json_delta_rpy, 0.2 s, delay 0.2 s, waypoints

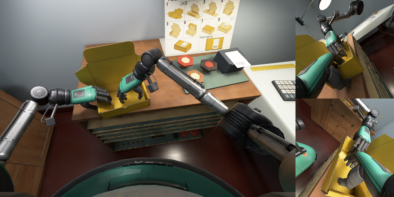R 403 68 874, 2 -9 -100, -18 98 -9, 56, tips 15 15 125, 21 93 126, 4 80 125, -12 80 121, -28 82 109. L 378 201 855, 13 -38 -92, -28 87 -40, 41, tips 16 -21 124, 21 -75 125, 4 -77 125, -12 -74 121, -27 -75 110. Base. Head 0 54. Camera 96 0 1358, 53 0 -85, 0 -100 0

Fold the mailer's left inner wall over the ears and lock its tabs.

{"right": {"position": {"x": 30.0, "y": -50.0, "z": 60.0}, "rotation": {"roll": 4.1, "pitch": 1.1, "yaw": -0.7}, "grip": 1.00, "thumb": {"thumb_x": -0.1, "thumb_y": -25.7, "thumb_z": -0.9}, "index": {"index_x": 0.0, "index_y": 11.4, "index_z": -1.1}, "middle": {"middle_x": 0.0, "middle_y": 24.9, "middle_z": 0.1}, "ring": {"ring_x": 0.0, "ring_y": 22.9, "ring_z": 0.2}, "little": {"little_x": -0.4, "little_y": 20.7, "little_z": -5.8}}, "left": {"position": {"x": -2.0, "y": 8.0, "z": -6.0}, "rotation": {"roll": 10.8, "pitch": 3.6, "yaw": 0.7}, "grip": 0.30, "thumb": {"thumb_x": -0.2, "thumb_y": -7.0, "thumb_z": -0.5}, "index": {"index_x": 0.0, "index_y": 7.5, "index_z": -1.1}, "middle": {"middle_x": 0.0, "middle_y": 5.4, "middle_z": -0.1}, "ring": {"ring_x": 0.0, "ring_y": 0.3, "ring_z": 0.9}, "little": {"little_x": 0.0, "little_y": 4.0, "little_z": 0.0}}, "base": {"forward": 0.0, "left": 0.4, "turn_left": 0.0}, "head": {"pan": 0.0, "tilt": -0.2}}
